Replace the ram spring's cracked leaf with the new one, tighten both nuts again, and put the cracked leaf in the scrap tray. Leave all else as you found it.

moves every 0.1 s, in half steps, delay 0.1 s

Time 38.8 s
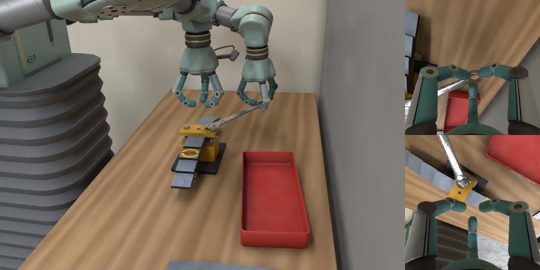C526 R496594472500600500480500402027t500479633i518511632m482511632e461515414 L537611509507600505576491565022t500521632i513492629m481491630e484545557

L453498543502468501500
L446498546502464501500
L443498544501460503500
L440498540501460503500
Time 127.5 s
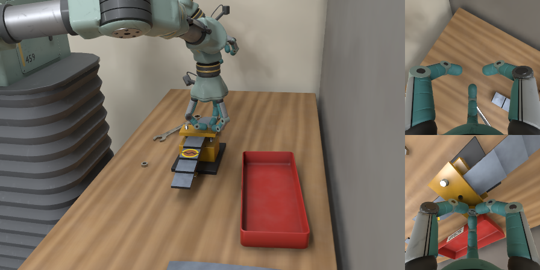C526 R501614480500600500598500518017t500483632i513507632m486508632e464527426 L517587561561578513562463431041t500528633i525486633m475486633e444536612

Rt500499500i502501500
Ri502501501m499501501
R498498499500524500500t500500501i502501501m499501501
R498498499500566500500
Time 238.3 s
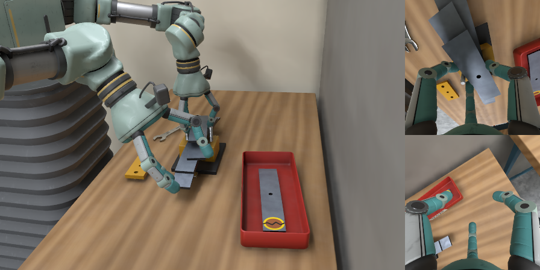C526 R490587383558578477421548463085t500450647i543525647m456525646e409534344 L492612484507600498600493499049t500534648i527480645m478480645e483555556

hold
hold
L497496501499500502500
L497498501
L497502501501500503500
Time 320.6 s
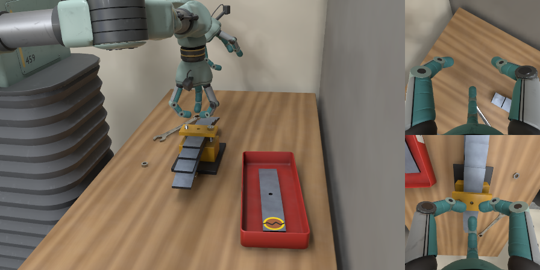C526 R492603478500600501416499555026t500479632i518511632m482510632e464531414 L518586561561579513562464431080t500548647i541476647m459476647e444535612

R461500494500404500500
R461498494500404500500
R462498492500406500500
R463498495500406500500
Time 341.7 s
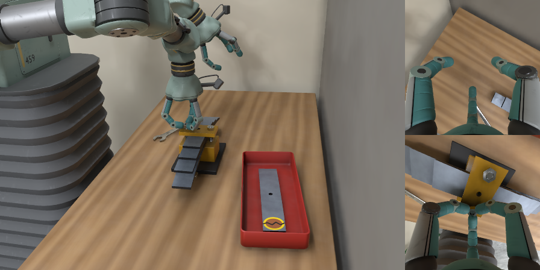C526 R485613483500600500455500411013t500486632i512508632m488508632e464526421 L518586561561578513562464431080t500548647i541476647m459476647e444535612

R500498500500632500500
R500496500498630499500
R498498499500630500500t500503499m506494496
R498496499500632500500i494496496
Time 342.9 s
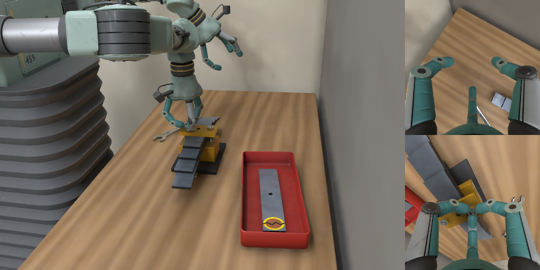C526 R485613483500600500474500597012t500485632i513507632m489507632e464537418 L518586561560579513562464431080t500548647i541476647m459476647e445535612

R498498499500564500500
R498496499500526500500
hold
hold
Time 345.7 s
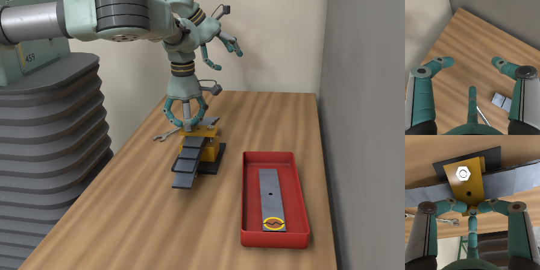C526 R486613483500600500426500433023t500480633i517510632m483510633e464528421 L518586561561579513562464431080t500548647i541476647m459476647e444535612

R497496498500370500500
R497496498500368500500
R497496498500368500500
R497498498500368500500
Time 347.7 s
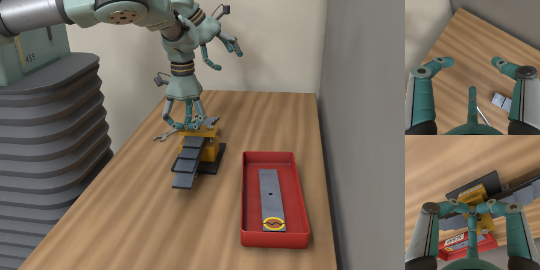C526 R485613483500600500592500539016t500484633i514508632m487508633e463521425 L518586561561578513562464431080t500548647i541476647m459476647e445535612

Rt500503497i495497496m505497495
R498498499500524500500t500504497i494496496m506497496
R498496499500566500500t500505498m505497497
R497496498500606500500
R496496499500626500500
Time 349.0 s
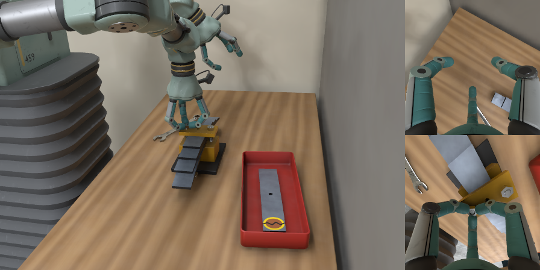C526 R485613483499600500513500401013t500485632i512507631m488508631e464524423 L518586561561578513562464431080t500548647i541476647m459476647e444535612

R498498499500630500500
R498498499500632500500
R498498499498632499500
R498498499498632499500m505495497e502526494
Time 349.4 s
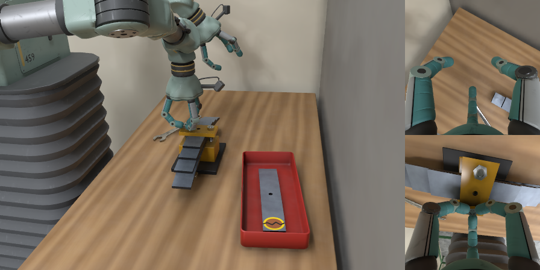C526 R485613483499600500438500422013t500486632i512507631m488508631e464527421 L518586561561578513562464431080t500548647i541476647m459476647e444535612

R498498499498632499500
R498498499501632498500
R498498499501632498500
R498498499500630500500
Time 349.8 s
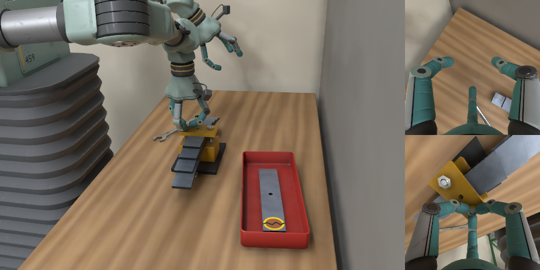C526 R485613483500600500400500491013t500486632i512508631m488507632e464531420 L518586561561579513562464431080t500548647i541476647m459476647e444535612

R500498500500630500500
R498498499500632500500
R498498499500632500500
R498498499500632500500i494496496m504496498
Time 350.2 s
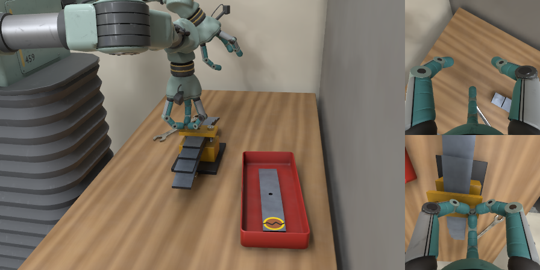C526 R485613483500600500424500565012t500485632i513507631m488507632e464534418 L518586561561578513562463431080t500548647i541476647m459476647e444535612

R498498499500632500500
R498498499500632500500
R498498499500606500500
R498498499500564500500
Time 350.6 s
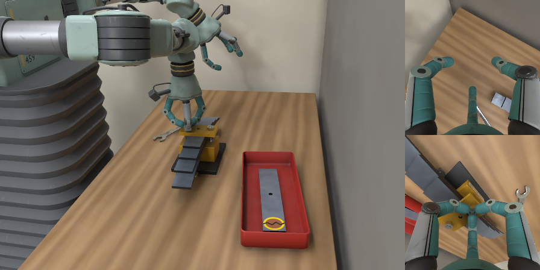C526 R485613483500600500494500600012t500485632i513507631m488507632e464539417 L518586561561579513562464431080t500548647i541476647m459476647e445535612

hold
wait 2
Rt500503498i495498497m502497498
Rt500501499i498499499m501499499
Rt500499500i501500500m499500500
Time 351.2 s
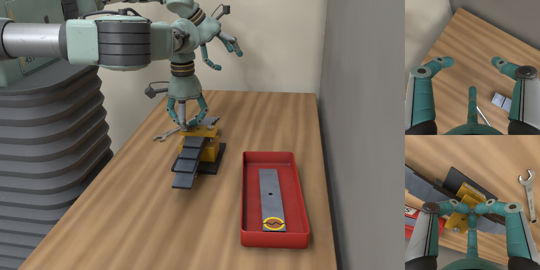C526 R485613483500600500513500599014t500484632i513507632m488507632e464541417 L518586561561579513562464431080t500548647i541476647m459476647e445535612

Rt500498500i502501500m498501500
Rt500497500i503502500m497502500
Rt500497500i503502500m497502500
R497498498
Rm498501500
R497498498500494500500m498501500
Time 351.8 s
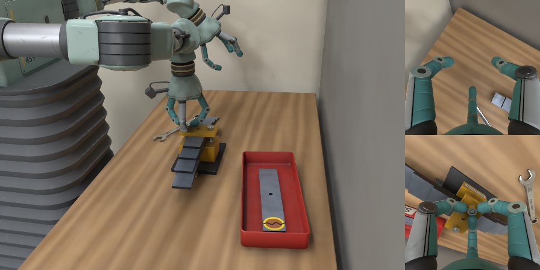C526 R486614483500600500513500599021t500481632i517509632m484509632e464541417 L518586561560579513562464431080t500548647i541476647m459476647e445535612

R497498498500456500500i500501501
R497498498500412500500
R498496499501382498500
R498496499500372500500
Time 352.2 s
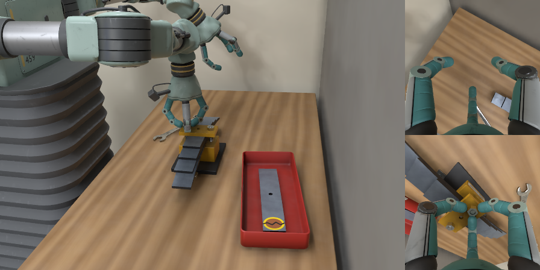C526 R485614483500600500480500598023t500480632i517510632m483510632e464539417 L518586561561579513562464431080t500548647i541476647m459476647e444535612

R497496498500370500500
R498496499500368500500
R497498498500368500500
R497498498500368500500i501500500
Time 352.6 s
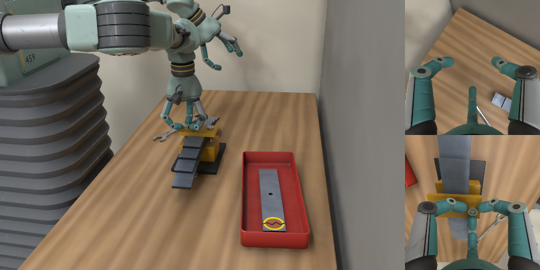C526 R486613483500600500416500554023t500480632i517510633m483510632e464535418 L518586561561579513562464431080t500548647i541476647m459476647e444535612

R497498498500368500500
R498498499501368498500
R498496499501370498500
R497498498500370500500
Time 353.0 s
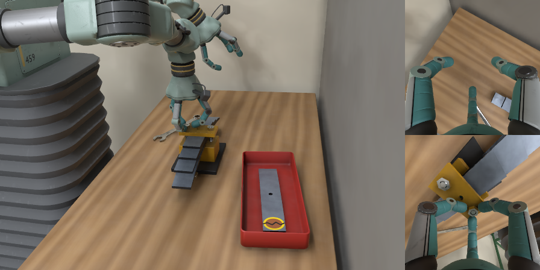C526 R486614483500600500403500477024t500480632i518510633m483510632e464531420 L518586561561579513562464431080t500548647i541476647m459476647e444535612

R497496498500370500500
R497498498500368500500
R498498499500368500500
R498498499500368500500
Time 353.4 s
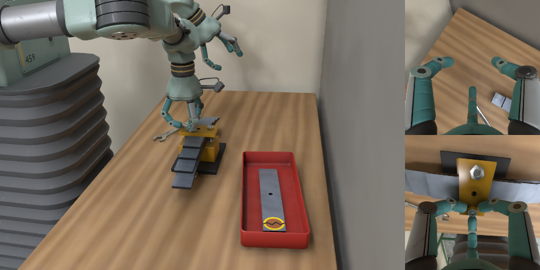C526 R485614483500600500449500414024t500480632i518510633m483510632e464527421 L518586561561579513562464431080t500548647i541476647m459476647e444535612

R498496499500368500500
R497496498500370500500
R496496499500368500500
R497498498500368500500
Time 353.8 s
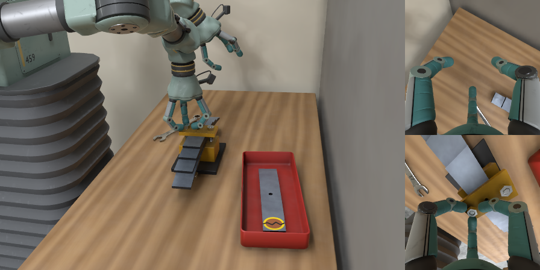C526 R486614483500600500527500404024t500480632i518510633m483510632e464525422 L518586561561579513562464431080t500548647i541476647m459476647e444535612

R497498498500368500500
R498498499500370500500
R497498498500370500500
R497498498500370500500
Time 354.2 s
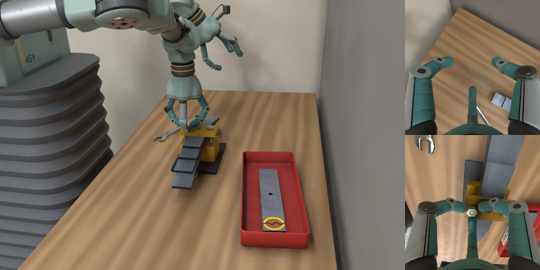C526 R486614483500600500588500453024t500480632i518510633m483510632e464523424 L518586561561579513562464431080t500548647i541476647m459476647e445535612

R497498498500368500500
R498496499500376500500
R498496499500412500500
hold
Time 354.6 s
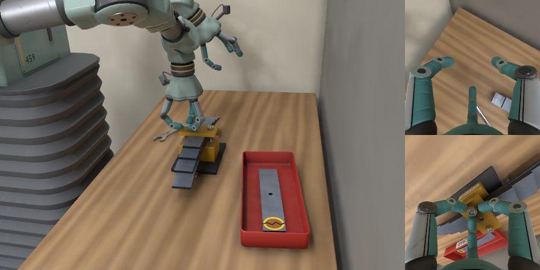C526 R486614483500600500596500528024t500480632i518510633m483510632e463522424 L518586561561579513562464431080t500548647i541476647m459476647e445535612

hold
R497498498t500504500i496498500m503498500
Rt500505500m504498500
Ri496498500
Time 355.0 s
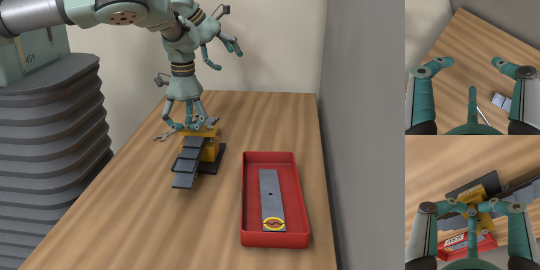C526 R486614483500600500592500538021t500482632i516509633m484509632e463521425 L518586561561579513562464431080t500548647i541476647m459476647e445535612

Rt500499500i496498500m504498500
Rt500500499i498499498m502499499
Rt500503498i496498497m504498497
R497498498500506500500t500504498i495497496m504498496
R497498498500544500500t500505498i494497497m505497497
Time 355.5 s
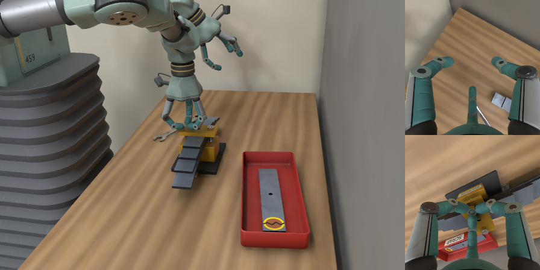C526 R486614483500600500592500538015t500484632i513507632m487507632e463521425 L518586561561579513562464431080t500548647i541476647m459476647e445535612

R497496498500588500500
R498496499500618500500
R498496499500628500500t500504498m505497497
R498498499500630500500i494497496
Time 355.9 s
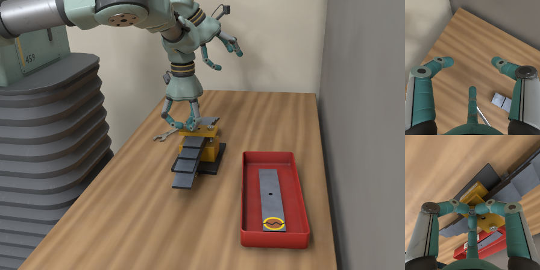C526 R486614483500600499600500497013t500485632i512507632m488507632e463522424 L518586561561579513562464431080t500548647i541476647m459476647e445535612

R498498499501632498500t500505497m506497496
R497498501501632498500
R497498501500632500500
R497498501500632500500
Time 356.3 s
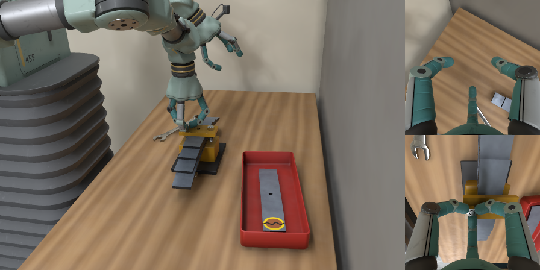C526 R486614483500600500568500426013t500485632i512507632m488507632e464524423 L518586561561578513562464431080t500548647i541476647m459476647e445535612

R498496499500632500500
R498496499500632500500
R498496499500632500500
R497498501500630500500
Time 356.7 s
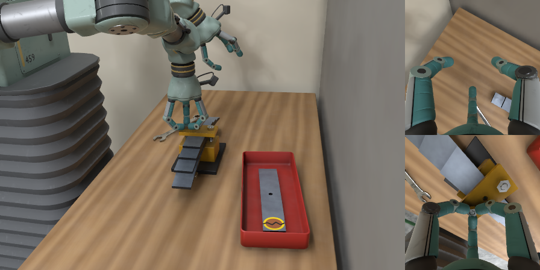C526 R485614483499600500493500400013t500486632i511508632m487508632e464526422 L518586561561579513562464431080t500548647i541476647m459476647e444535612

R497498501498630499500
R498496499500632500500
R498496499500632500500
R498496499501632498500
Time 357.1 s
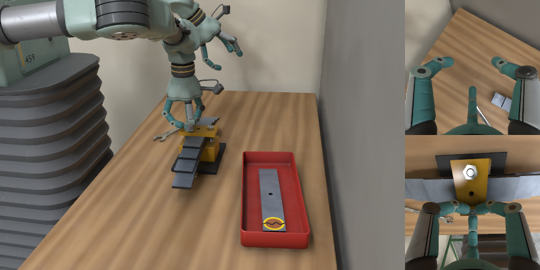C526 R485614483499600500424500436013t500486631i512508632m488508632e464528421 L518586561561579513562464431080t500548647i541476647m459476647e444535612

R498498499498630499500
R498498499500632500500
R498498499500632500500
R498496499500632500500
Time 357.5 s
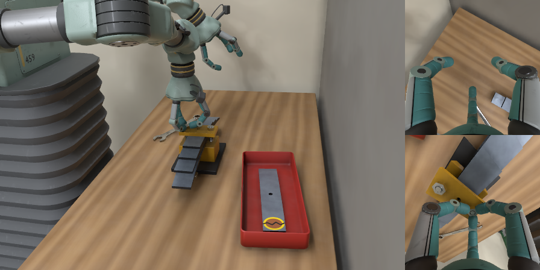C526 R485614483500600500401500510013t500486631i512508632m488508632e464531420 L518586561561578513562464431080t500548647i541476647m459476647e444535612

R498496499500630500500
R498496499500632500500
R498498499500632500500
R498498499500632500500
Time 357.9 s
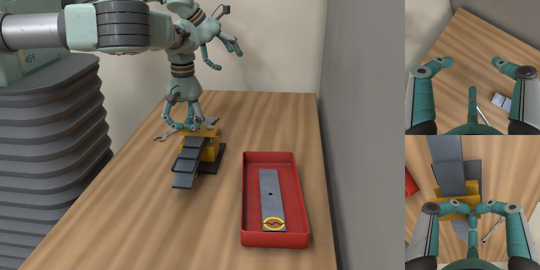C526 R485614483500600500439500579013t500486632i512508632m488508631e464535418 L518586561561579513562464431080t500548647i541476647m459476647e444535612

R498498499500624500500
R498496499500586500500
R498496499500544500500
hold
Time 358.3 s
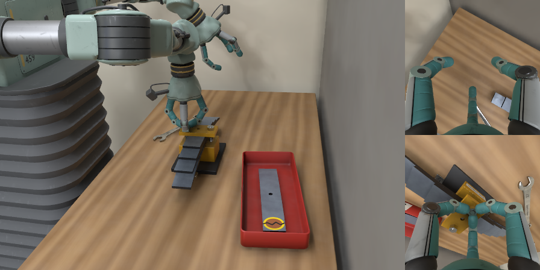C526 R485614483500600500507500600013t500486632i513507632m488508631e464539417 L518586561561578513562464431080t500548647i541476647m459476647e444535612

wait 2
Rt500503498i494498497m504497498
Rt500501499i498499499m501499499
Rt500499500i501500500m499500500
Rt500498500i502501500m498501500
Rt500497500i503502500m497502500
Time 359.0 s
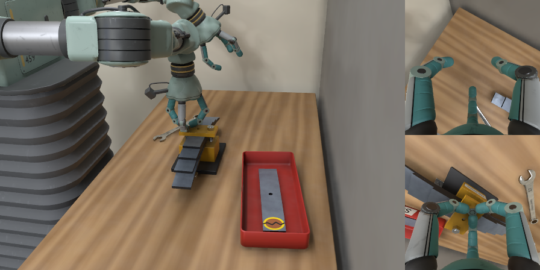C526 R485614483500600500513500599014t500485632i513508632m488508632e464539417 L518586561561578513562464431080t500548647i541476647m459476647e444535612

Rt500497500
hold
Ri501501500m498501500
R496498499500492500500t500499500
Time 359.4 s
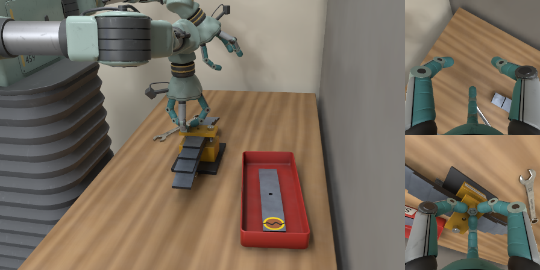C526 R486614483500600500513500599021t500481632i516509632m485510632e464539417 L518586561560579513562464431080t500548647i541476647m459476647e445535612

R496498499500458500500i501500500
R497498498500418500500i501500500m499500501
R498498499500388500500
R497498498500378500500
